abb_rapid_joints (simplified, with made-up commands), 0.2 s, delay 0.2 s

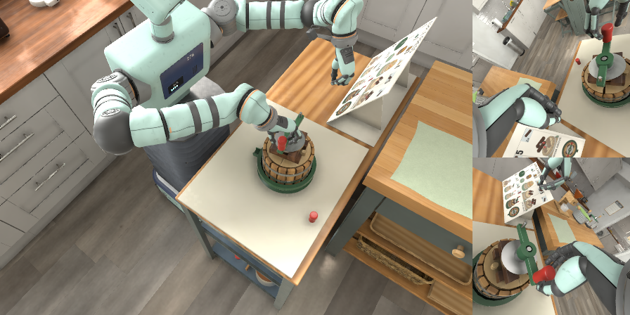R joints 127 54 -97 99 119 -56 43, 533 -19 272, -2 -2 -100, 73 69 -3, 32, tips 12 17 105, 20 61 105, 5 62 105. L joints 86 57 -30 91 131 -138 78, 543 217 315, -24 9 -97, -90 35 26, 0, tips 13 -35 104, 20 -42 105, 5 -42 105. Torso joints 197. Base. Camera 793 -448 1016, -37 35 -86, 75 65 -6
T_ROB_R: MoveAbsJ [127.0,54.4,-97.0,98.9,118.5,-56.3,43.4], v10, fine, tool0;
T_ROB_R: g_MoveTo 31.8;
T_ROB_R: Set_thumb [11.8,17.1,104.7];
T_ROB_R: Set_index [20.5,60.8,105.4];
T_ROB_R: Set_middle [5.2,62.3,105.1];
T_ROB_L: MoveAbsJ [86.1,57.2,-29.9,91.1,131.4,-138.4,78.3], v10, fine, tool0;
T_ROB_L: g_MoveTo 0.0;
T_ROB_L: Set_thumb [12.6,-35.1,104.4];
T_ROB_L: Set_index [19.7,-41.8,105.1];
T_ROB_L: Set_middle [5.4,-41.6,104.9];
Set_torso [196.6];
Set_base [0.0,0.0,0.0];

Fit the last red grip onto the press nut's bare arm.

T_ROB_R: MoveAbsJ [127.1,54.4,-97.2,98.8,118.7,-56.2,43.3], v10, fine, tool0;
T_ROB_R: g_MoveTo 34.4;
T_ROB_R: Set_thumb [12.8,15.2,104.7];
T_ROB_R: Set_index [20.4,62.2,105.3];
T_ROB_R: Set_middle [5.2,62.5,105.1];
T_ROB_L: MoveAbsJ [85.9,57.1,-29.8,91.1,131.3,-138.3,78.3], v10, fine, tool0;
T_ROB_L: Set_thumb [12.7,-39.2,103.0];
T_ROB_L: Set_index [19.3,-40.1,104.5];
T_ROB_L: Set_middle [5.0,-39.2,103.7];
Set_base [-0.2,-0.2,0.0];
